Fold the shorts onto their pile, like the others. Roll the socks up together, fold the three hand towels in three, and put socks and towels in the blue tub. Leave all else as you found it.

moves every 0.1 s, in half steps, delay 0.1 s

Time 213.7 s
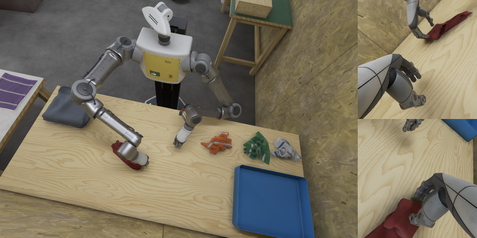C565 R462772302463592511589539475045t514521634i525582635m506583636r489583631e404675359 L525769332500600500554500584043t514479634i525420635m506419635r489419631e615751386

R503536501504494518500
R499536503503498516500
R499524503502500510500
R497510504500500504500
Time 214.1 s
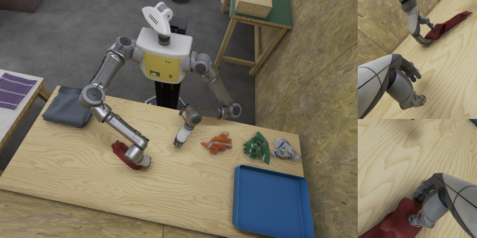C565 R463779301452587511585549481047t513519634i525582635m506583636r489583631e413679355 L525769332500600500554500584043t514479634i525420635m506419635r489419631e615751386

hold
hold
R499498503
Rt500503500i500499500m500498500r500498500
R496500502t501506500i500496500m500495500r500495500
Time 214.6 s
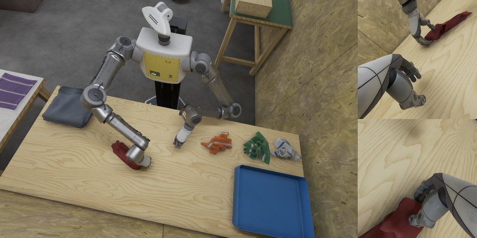C565 R462780301451587511584550481047t513520634i525582635m506583636r489583631e415680355 L525769332500600500554500584043t514479634i525420635m506419635r489419631e615751386

R495500503m500495500r500495500
R493502503t501505500i500496500m500494500r500495500
R493502503t501504500i500496500m500494500r500495500
Rt501504500i500496500m500494500r500495500
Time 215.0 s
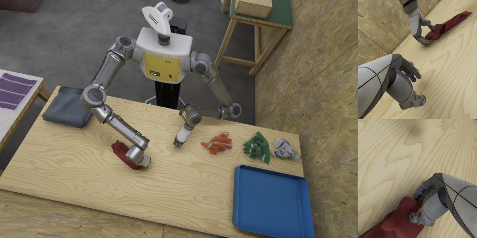C565 R462781302451587511584550481035t514526634i525578635m506576636r489577631e414680355 L525769332500600500554500584043t514479634i525420635m506419635r489419631e615751386

R495500504499500498500t501504500i500496500m500494500r500495500
R495502504t501504500i500496500m500494500r500495500
R495502504t501504500i500496500m500494500r500495500
R495502504499500498500t501504500i500496500m500494500r500495500
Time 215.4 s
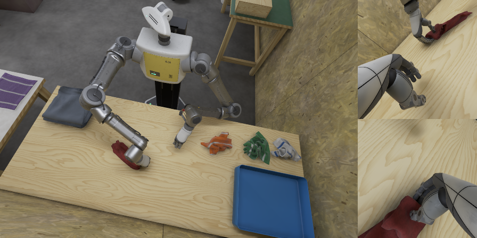C565 R461781302452587511585549480024t515530634i525573635m506569636r489571631e413680355 L525769332500600500554500584043t514479634i525420635m506419635r489419631e615751386

R495502503t501504500i500496500m500494500r500495500
R495502503501500497500t501504500i500496500m500494499r500495500
R495502503500500496500t501504500i500496500m500494499r500495500
R494502505t501504500i500496500m500494500r500495500
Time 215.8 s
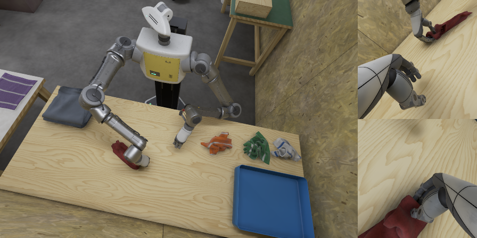C565 R460782302453588511586548481014t516535634i525568635m506562635r489565631e412681356 L525769332500600500554500584043t514479634i525420635m506419635r489419631e615751386

R494500505498500496500t501505500i500496500r500495500
R493500503497500495500t501505500i500496500m500495500r500495500
R495502503499500494500t501506500i500495500m500494499r500494500
R497502504499500494500t501507499i500495500m500493499r500494500
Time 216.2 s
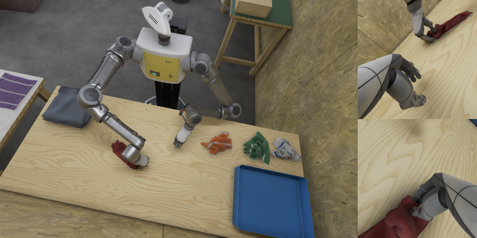C565 R459783302456589510587545480008t516536635i525564635m506558636r489559632e409681356 L525769332500600500554500584043t514479634i525420635m506419635r489419631e615751386

R497500504497500495500t501504499i500495500r500494500
R496500502497500495500i500494500m500497499
Ri500493499m500498498
R497500504500500496500i500493499
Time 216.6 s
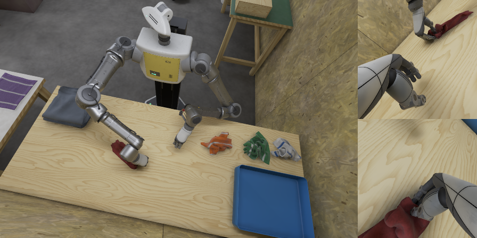C565 R459783302460591509589541480006t516535636i525559636m507556637r489552632e407682357 L525769332500600500554500584043t514479634i525420635m506419635r489419631e615751386

R497498504499500494500t501507499m500497499
Rt503524492i497490495m499492496
Rt505540482i495481490m499487493
Rt508551472i493475486m498483490
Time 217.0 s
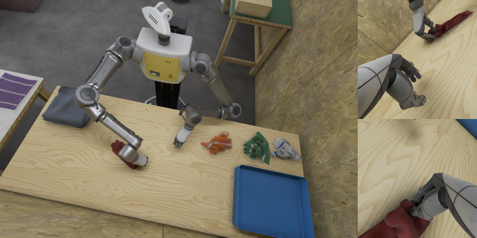C565 R459783302462592509590539480003t516537635i524556636m507556637r489552632e405682358 L525769332500600500554500584043t514479634i525420635m506419635r489419631e615751386

Rt507549473
Rt507548473
Rt507548473
Rt507548473m496481490
Rt507548473
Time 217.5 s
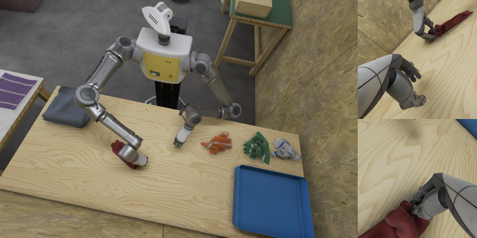C565 R459783302462592509590539479002t516538635i526555635m509557637r489552632e405682358 L525769332500600500554500584043t514479634i525420635m506419635r489419631e615751386

Rt507548473
Rt507548473i493474486
Rt507548473
Rt507548473
Rt507548473
Rt507548473
Rt507548473
R497498504498500496500t507548473e498500501
R497492504498502490500t507548473
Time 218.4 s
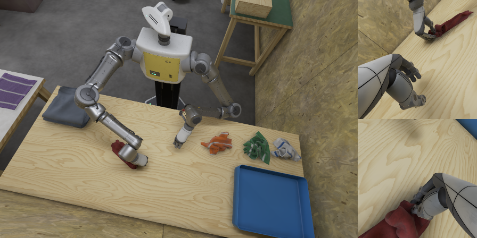C565 R459783302462592509590539480001t517539635i525556636m506557637r489552632e405682358 L525769332500600500554500584043t514479634i525420635m506419635r489419631e615751386

R493484503497502484500t507548473
R489478505493502477500t507547473
R487474506491502471500t507547473
R486472507493502470500t507547473
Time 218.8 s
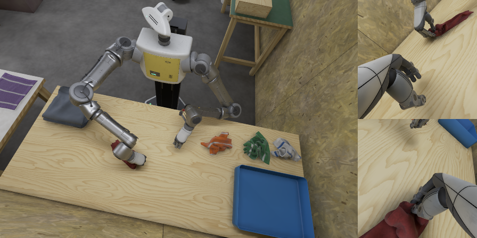C565 R458779302478597505595523477001t517539635i525556636m506557638r489552632e394682362 L525769332500600500554500584043t514479634i525420635m506419635r489419631e615751386

R486474507493504470500t507547473
R484474508493504470500t507547473e443518534
R484476508493504470500t507547474
R484478508493506470500t507547474
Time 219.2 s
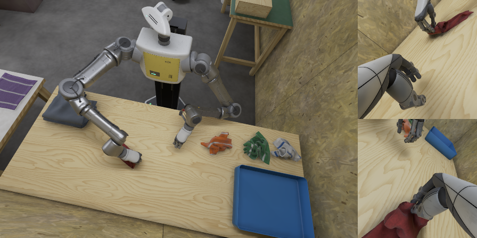C565 R456774303497600500597503474001t517540635i526557636m506557638r489552632e385684367 L525769332500600500554500584043t514479634i525420635m506419635r489419631e615751386

R482480509491508471500t507546474
R481478511489508472500t507546474
R477480513489508472500t507546474
R478480515491508471500t507546474
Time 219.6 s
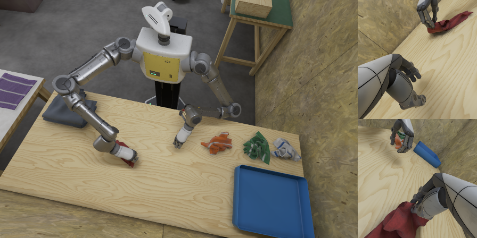C565 R453769305520598492593479469001t517541635i526557636m506558638r489552632e370692379 L525769332500600500554500584043t514479634i525420635m506419635r489419631e615751386

R478482515491508471500t507546474m499479489
R478486515492508473500t507546474
R476490516491508471500t507546473i493471485e468556548
R478494515491510471500t507546474e471564551
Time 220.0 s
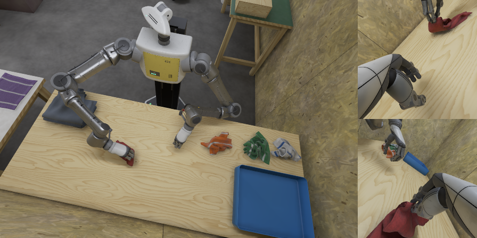C565 R449766307536592485586461466000t517541634i526558636m506557639r489552632e363699387 L525769332500600500554500584043t514479634i525420635m506419635r489419631e615751386

R478496515489510472500t507546474e476574553
R475500518488510475500t507545474
R474502519488510475500t507545474i492470485m499479488
R474504521487510473500t506545474
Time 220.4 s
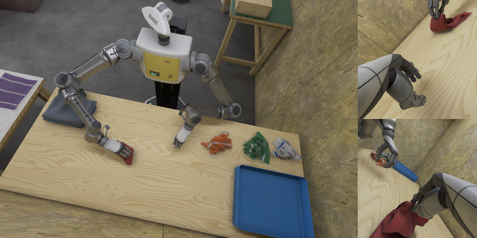C565 R444765309551582474574443464000t517542634i526558637m506558639r489552632e357712399 L525769332500600500554500584043t514479634i525420635m506419635r489419631e615751386

R474504521485512474500t506545474
R476504520485512474500t507545474e510598568
R475506523488512479500t507545474e515592566
R472510524493512486500t507545474e512572563
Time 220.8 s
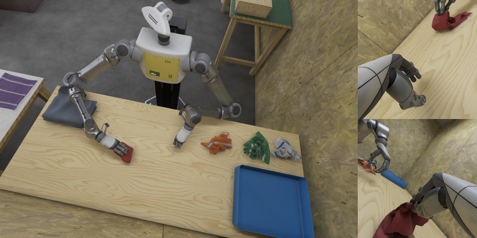C565 R439765313562568462558427465000t517542634i527557637m508558639r489552632e355730414 L525769333500600500554500584043t514479634i525420635m506419635r489419631e615751386

R474516525497512493500t507545474e507548552
R476526524499512498500t507545474
R481528520500510500500t506545474
R487524515500508500500t506545474
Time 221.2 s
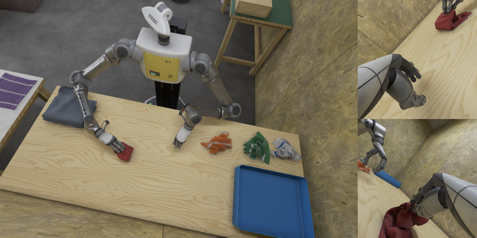C565 R433770317561565455552424462000t517542634i527557637m508558639r489552632e356740426 L525769333500600500554500584043t514479634i525420635m506419635r489419631e615751386

R494514510t506545474
R498506505500502500500t506545474
Rt506545474
Rt506545474
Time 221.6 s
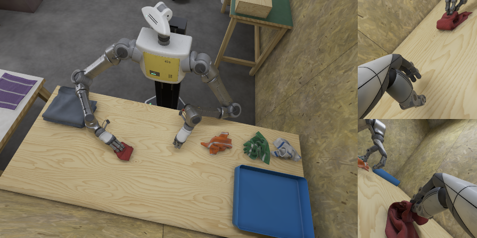C565 R431773319560565453551424460000t517542634i527557637m508558639r489552632e357742430 L525769332500600500554500584043t514479634i525420635m506419635r489419631e615751386

Rt506545474
Rt506545474
Rt506545474
R499498503502500504500t505541478i492474488m498482490r499502500 L499498503
R498502505506500508500t501517492i496494496m499500495r499510501 L494498505
R496502506511500515500t497485500i500519500m500519498r500529502 L489498510
R494502507515500517500t495470500i499529499m502527498r500531500 L484498512
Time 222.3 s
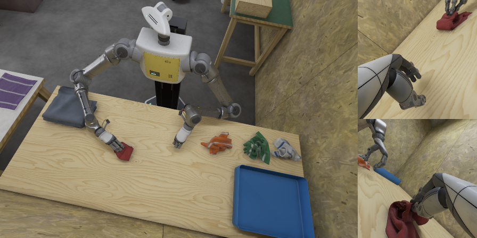C565 R431773319558567454553426459000t517543634i526558637m504558638r488555632e355740429 L524769333500600500554500584043t514479634i525420635m506419635r489419631e614751385

R496500506516500521500t494465500i499526498m501523498r501522499 L480496514500502500500e473522495
R496498506518498525500t497479499i499518498m500516498r500510498 L477496513e452548505
R496496506519498526500t499494499i499506499m500507499r500506499 L477498513e433566518
R496496506521500526500t500501500 L480498514e423572525
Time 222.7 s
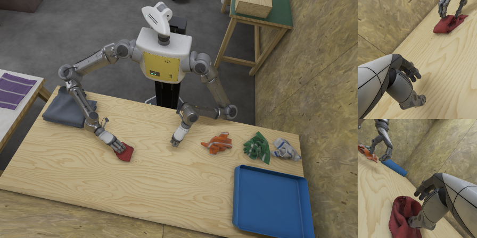C565 R430774320548580463563440451058t512512634i525587635m506585635r489585632e349720421 L520768335500600500554500584043t514479634i525420635m506419635r489419631e608757385

R497496508521500526500 L483498515500502500500e424562522
R494496507519500526500 L483498515e437546516
R494494505519500526500 L484496512e447532509
R498492505522500527500 L482496513e452526507
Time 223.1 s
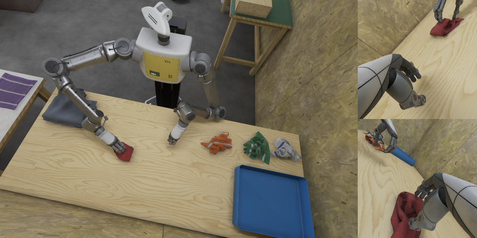C565 R428774322532591475572459444060t512513634i524589635m506589635r489589631e351689405 L516768338500600500555500584043t514479634i525420635m506419635r489419631e594770390

R497492504523500531500 L480498514e452524507
R502500499492500493500 L504500500
hold
hold
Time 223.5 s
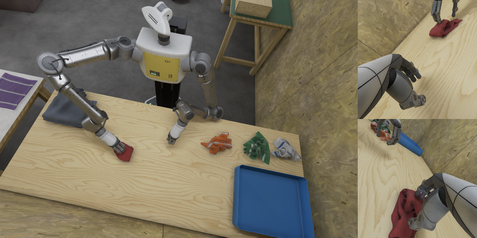C565 R429773322522596484576473441060t512513634i524589635m506589635r489589631e360670393 L515768338500600500555500584043t514479634i525420635m506419635r489419631e591771391

L504498498
L508500498
hold
hold
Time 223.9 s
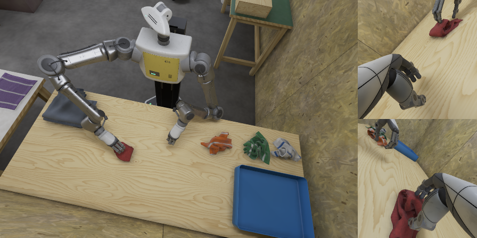C565 R428774322527594479574466442060t512513634i524589635m506589635r489589631e354679399 L515768338500600500555500584043t514479634i525420635m506419635r489419631e591771391

hold
hold
hold
hold
hold
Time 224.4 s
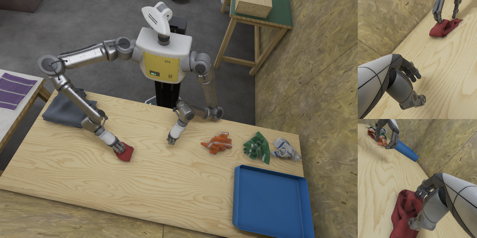C565 R428774322527594479574466442060t512513634i524589635m506589635r489589631e354680400 L515768338500600500555500584043t514479634i525420635m506419635r489419631e591771391

Le492504502
L501500502
R503500501e499508498 Le494496511
Re500506496 Le501486517
Re500502496 Le504478522
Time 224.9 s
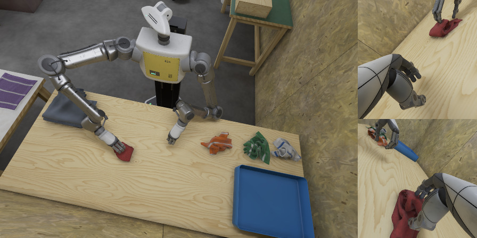C565 R428774322527594479574465442060t512513634i524589635m506589635r489589631e354680400 L515768338500600500555500584043t514479634i525420635m506419635r489419631e590771392

Re500502496 Le507474525
Re501502497 Le506470528
Re501502497 Le506468528
Re501504497 Le506468528
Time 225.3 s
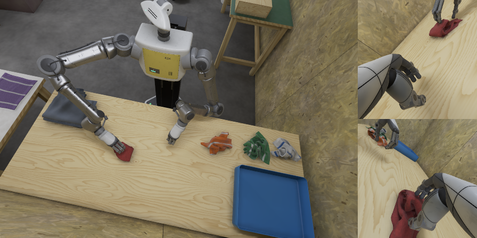C565 R428774322527594479574466442060t512513634i524589635m506589635r489589631e354679399 L515768338500600500555500583043t514479634i525420635m506419635r489419631e592766397

Re503504501 Le506468526
Re503504501 Le504470522
R502498504e501506502 Le504474518
Re501506502 Le501478513
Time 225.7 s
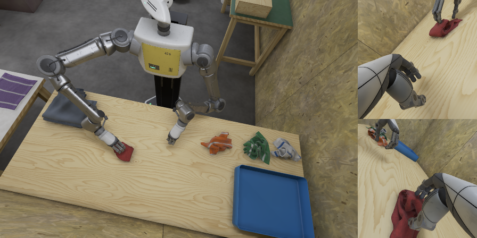C565 R428774322527594479574466442060t512513634i524589635m506589635r489589631e354679399 L515768338500600500555500583043t514479634i525420635m506419635r489419631e593759403

L501498502
Re502504499 Le499492503
hold
hold
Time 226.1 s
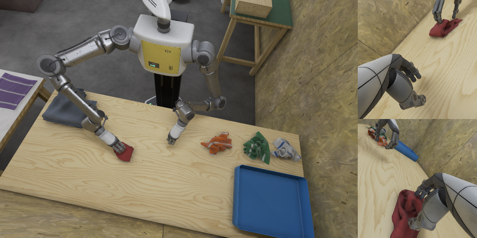C565 R428774322527594479574466442060t512513634i524589635m506589635r489589631e354679399 L515768338500600500555500584043t514479634i525420635m506419635r489419631e593756405

hold
hold
hold
Le520484482
Le553454453
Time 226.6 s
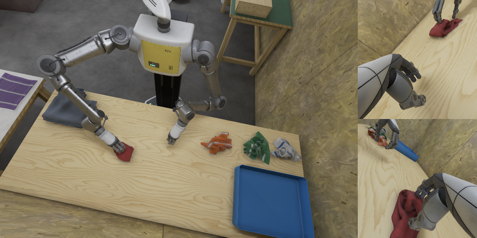C565 R428774322527594479574465442060t512513634i524589635m506589635r489589631e354679399 L515768338500600500555500584043t514479634i525420635m506419635r489419631e593756405

Le574430432
L503498501e573416426
Le564410426
Le552406427
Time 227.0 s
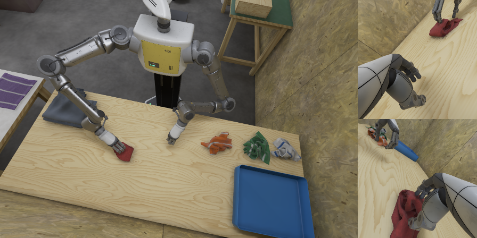C565 R428774322527594479574466442060t512513634i524589635m506589635r489589631e354679399 L515768338500600500555500584043t514479634i525420635m506419635r489419631e606744393

Le542404429
Le532404432
Le522406434
Le512408437
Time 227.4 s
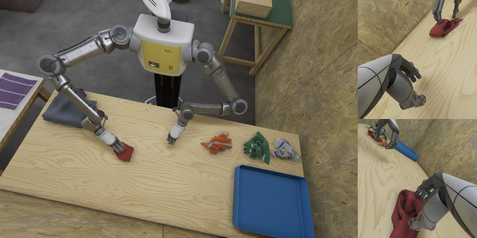C565 R428774322527594479574466442060t512513634i524589635m506589635r489589631e354679399 L515768338500600499555500584043t514479634i525420635m506419635r489419631e615724379

Le505410440
L501498502e500436458
Le498470481
hold
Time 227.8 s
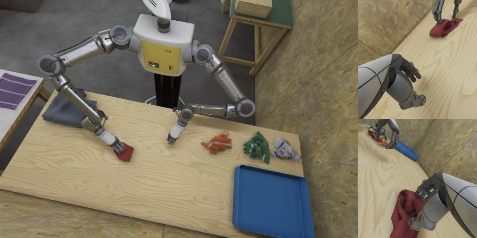C565 R428774322527594479574466442060t512513634i524589635m506589635r489589631e354679399 L515768338500600499555500584043t514479634i525420635m506419635r489419631e617707368

hold
hold
L501498502
R501496502501500502500
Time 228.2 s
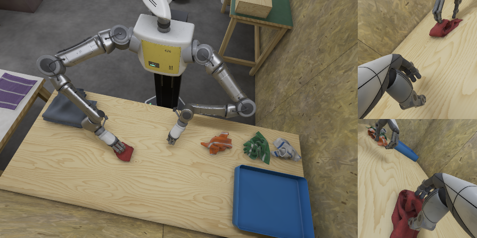C565 R428774322527594479574466442060t512513634i524589635m506589635r489589631e354679399 L515768338500600500555500584043t514479634i525420635m506419635r489419631e617706367

R496492506505500506500
R494486510510500511500
R493480508515500517500
R493480508516500521500
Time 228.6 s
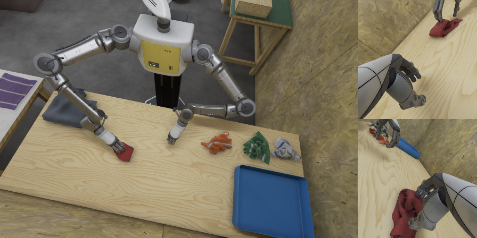C565 R426773323522596483576472441060t512513634i524589635m506589635r489589631e357671395 L515768338500600500555500584043t514479634i525420635m506419635r489419631e617706367

R493480503517500523500
R496482502518498525500
R500486500518498525500
R507490497516496524500
